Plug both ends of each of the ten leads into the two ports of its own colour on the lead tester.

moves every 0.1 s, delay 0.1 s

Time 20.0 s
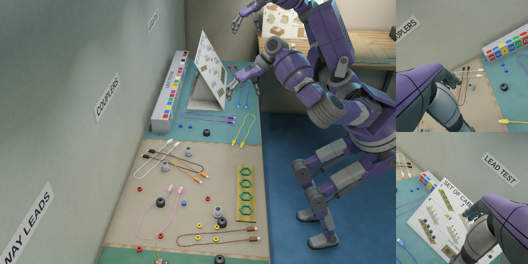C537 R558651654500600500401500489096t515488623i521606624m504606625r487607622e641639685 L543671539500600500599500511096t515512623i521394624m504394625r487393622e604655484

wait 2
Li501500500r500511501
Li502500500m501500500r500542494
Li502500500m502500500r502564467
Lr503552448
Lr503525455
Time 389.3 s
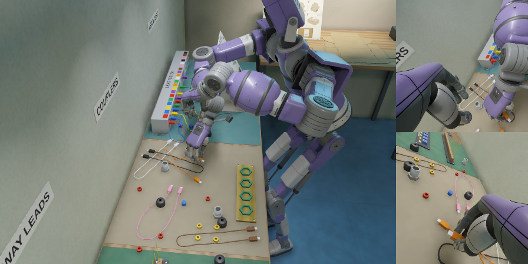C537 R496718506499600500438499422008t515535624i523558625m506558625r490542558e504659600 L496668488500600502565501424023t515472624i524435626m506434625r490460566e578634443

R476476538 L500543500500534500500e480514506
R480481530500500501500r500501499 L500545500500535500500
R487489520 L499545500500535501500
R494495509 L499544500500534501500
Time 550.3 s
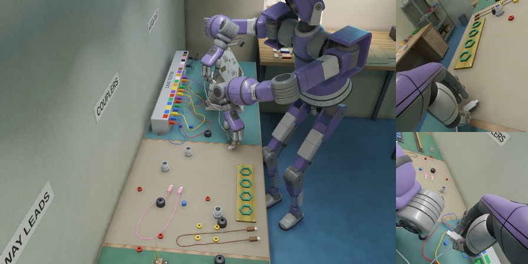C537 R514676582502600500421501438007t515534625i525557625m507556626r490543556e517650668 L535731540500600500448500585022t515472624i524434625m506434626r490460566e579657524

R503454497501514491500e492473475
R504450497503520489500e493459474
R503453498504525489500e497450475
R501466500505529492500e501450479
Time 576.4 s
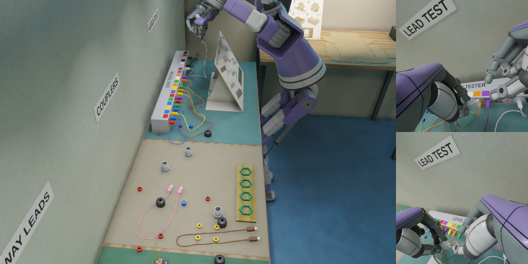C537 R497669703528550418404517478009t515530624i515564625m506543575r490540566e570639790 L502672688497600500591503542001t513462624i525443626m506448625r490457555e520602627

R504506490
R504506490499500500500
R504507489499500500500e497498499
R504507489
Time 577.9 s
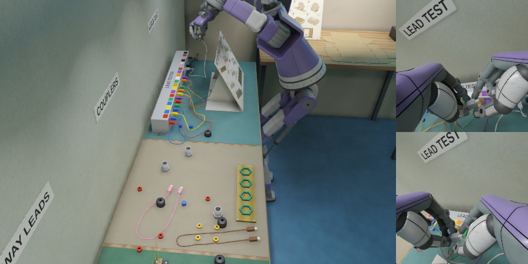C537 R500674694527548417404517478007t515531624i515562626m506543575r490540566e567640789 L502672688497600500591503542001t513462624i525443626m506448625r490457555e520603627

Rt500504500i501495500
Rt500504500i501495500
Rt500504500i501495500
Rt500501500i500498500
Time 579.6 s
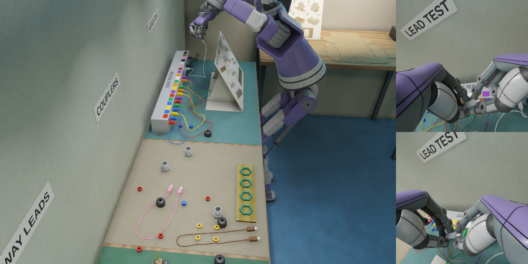C537 R500675695527548417404517479000t517536624i525555625m506544565r490541557e567640789 L502671687497600500591503542002t513464625i524445625m506449624r490457555e520602627

Lt502504499i500492500m500488501r500503507
Lt502509500i501488500m500484501r500501506
Rt504519493i495480491m500501499r500501499 Lt502510499i501487500m500486501r500502507
Lt501508499i500489500m500493500
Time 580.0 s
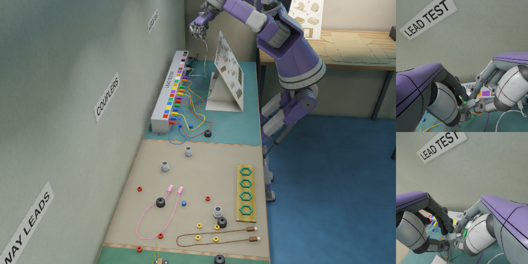C537 R500674694527548416404516478000t515537624i524555625m506545563r490542556e567640789 L502672688497600500591503542023t515472625i524434625m506435625r490459563e520602627

R500500500500500500500t508519493 Lt500503500i499496500
Rt509519493i500481491 Lt500500501i500500501r500500501
hold
Rt505519493i502482492 Lt500498500i500502500
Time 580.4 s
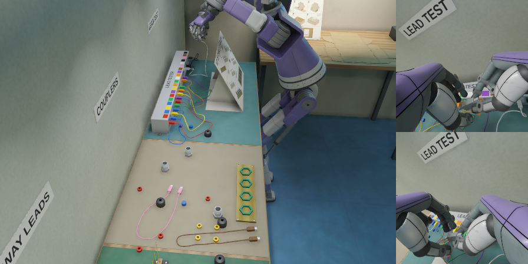C537 R500674694527548416404516478000t521536624i517556625m506545563r490543555e567640789 L502672688497600500591503542028t515475625i524431626m506432625r490460566e520603627

hold
Rt500519493
hold
R500500500500500501500i500480491
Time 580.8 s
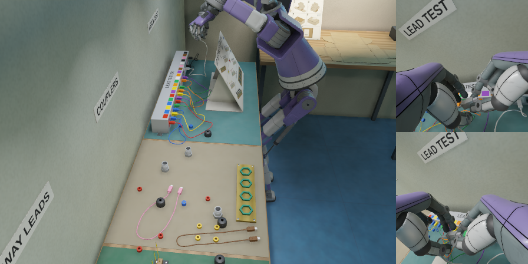C537 R500674694527548416404516478000t521536624i520556626m506545563r490543555e567640789 L502672688497600500591503542026t515474624i524432625m506432625r490460566e520603627

R501500500498499505500
R501500499496499511500
R501500500494498516500t501519493i503483493
R501500500492498520500
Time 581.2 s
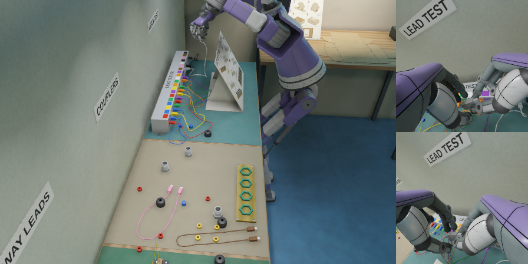C537 R500674694522547415403502476000t520536624i516556625m506545563r490543555e570644790 L502672688497600500591503542026t515474624i524432625m506432625r490460566e520603627

R501500500491497522500
R501501499491497523500t499518493
R500501499491497525500
R500501499490497526500
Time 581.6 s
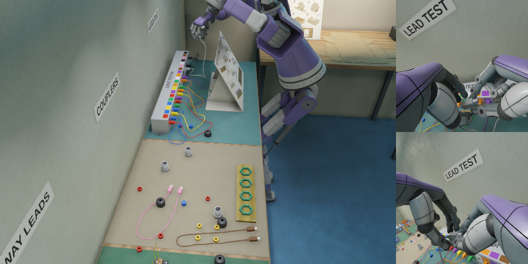C537 R500674694511542410409468474000t519536624i516557625m506545563r490543555e574658790 L502672688497600500591503542026t515474624i524432625m506432625r490460566e520603627

R500501499490497527500i504481492
R501501499489496528500e509559479
R500501499489496529500e509565470
R500503500488497529500i495480490e507567460
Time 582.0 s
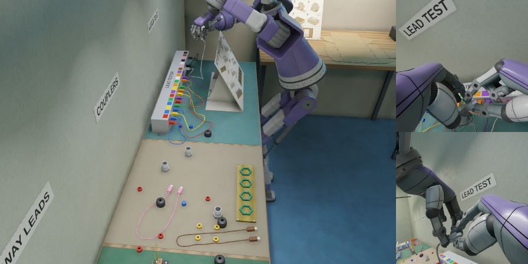C537 R500674693501531405430432477000t514538623i527554625m506545563r490543555e578681782 L502672688497600500591503542026t515474624i524432625m506432625r490460566e520602627

R500503499488497528500t507517494i493480490e503562452
R500502499489496528500t510516494e497555446
R499501499490496527500t511518493i500482492e490544445
R499502499491497525500e486534446
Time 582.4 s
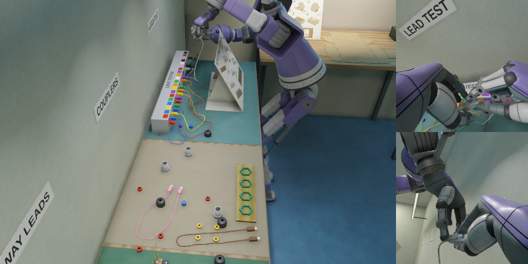C537 R500674693496515401463408487000t518535624i516555625m506545563r490543555e577703762 L502672688497600500591503542026t515474624i524432625m506432625r490460566e520603627

R499501498491497524500t504520492i503484493e483524449
R499501498492497522500e481516454
R499501498493497519500t498519493i503483493
R499501499494497516500
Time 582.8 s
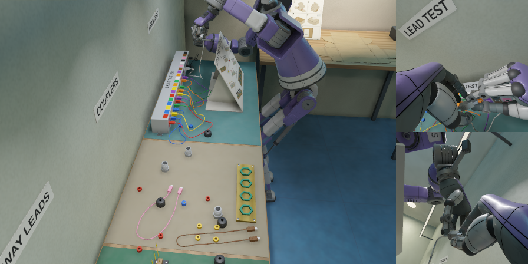C537 R499674693497502400495400498000t521536624i516556625m506545563r490543555e570711743 L502672688497600500591503542026t515474624i524432625m506432625r490460566e520603627

R500500500496498511500
hold
hold
Rt499518493i503481492
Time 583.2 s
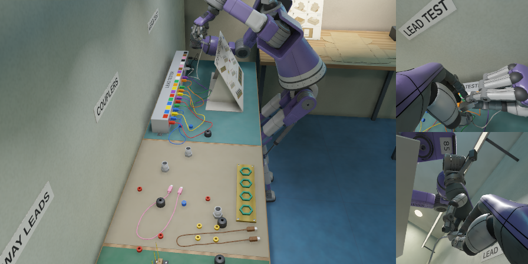C537 R499674693499499400504400501000t519537624i516557625m506545563r490543555e567711740 L502672688497600500591503542026t515474624i524432625m506432625r490460566e520602627

hold
hold
hold
hold
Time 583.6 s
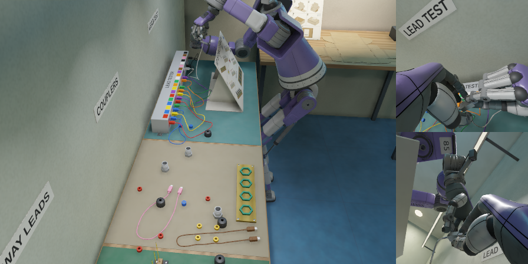C537 R499674692499499400504400501000t518537624i516557625m506545563r490543555e567711741 L502672688497600500591503542026t515474624i524432625m506432625r490460566e520603627

hold
R500500499499500504500
R500501499498499507500
R500501499497499510500t500517493
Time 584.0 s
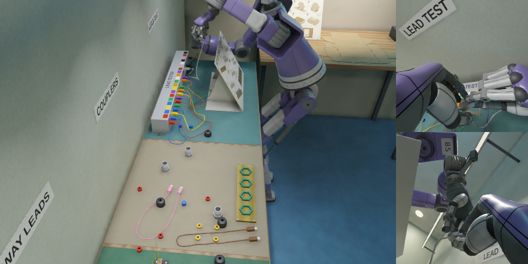C537 R499674692499497400509400503000t518537624i516557625m506545563r490543555e565710739 L502672688497600500591503542026t515474624i524432625m506432625r490460566e520603627

R500501500496499511500
R500500500496499511500
R500501499497499508500
R500501499499499505500
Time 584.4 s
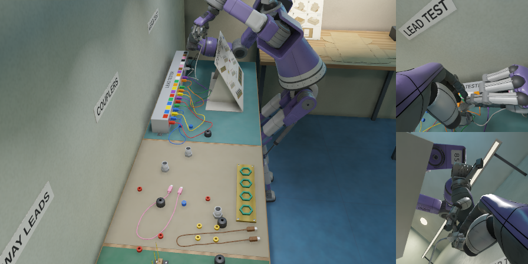C537 R499674692501492400523403508000t517536624i516557625m506545563r490543555e561709736 L502672688497600500591503542026t515474624i524432625m506432625r490460566e520603627

hold
Rt500518494i504480492
hold
Lt500497500i500502500m500502500
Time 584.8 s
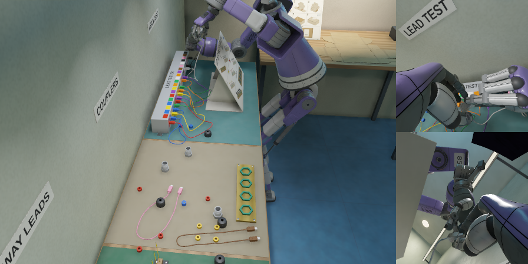C537 R500674692502492400525403508000t516536624i516556625m506545563r490543555e561709736 L502672688497600500591503542026t515474624i524432625m506432625r490460566e520603627

Lt500495500i500504500m500504500
Li500504500m500504500
Lt500496500i500505500m500505500
Lt500496500i500505500m500505500
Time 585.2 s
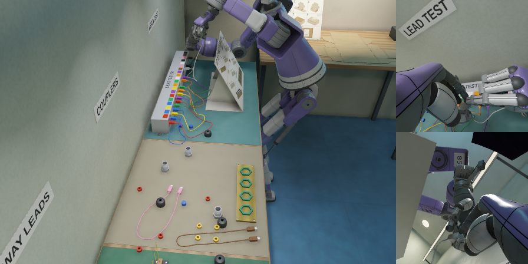C537 R500674692502492400525403508000t515536624i516556625m506545563r490543555e561709736 L502672688497600500591503542017t515469624i524437625m506437625r490460566e520603627

Lt500496500i500505500m500505500
Lt500496500i500505500m500505500
Lt500496500i500505500m500505500
Lt500499500i500501500m500501500
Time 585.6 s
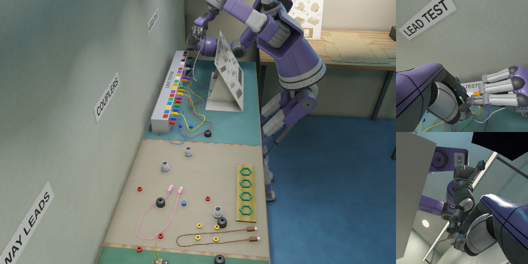C537 R500674692502492400525403508000t515536624i516556625m506545563r490543555e561709736 L502672688497600500591503542009t516466625i524441626m506441626r490460566e520603627

Lt500494498i499503499m500502499r500500499
Lt501488496i499505498m500504497r500500497
Rt503519493i503482492 Lt501486495i499507497m500507496
Lm500506497r500500497
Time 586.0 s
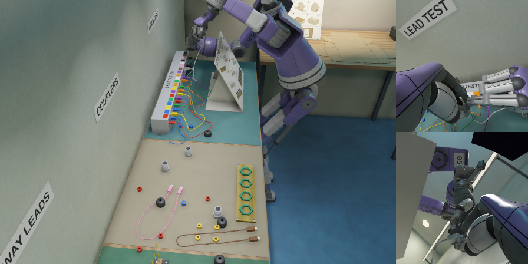C537 R500674692502492400525403508000t514536624i516556625m506545563r490543555e561709736 L502672688497600500591503542002t516459623i524442625m506443624r490460564e520602627

Lt501491497i499507498m500506498r500500497
hold
Lr500500497
Lr500499497
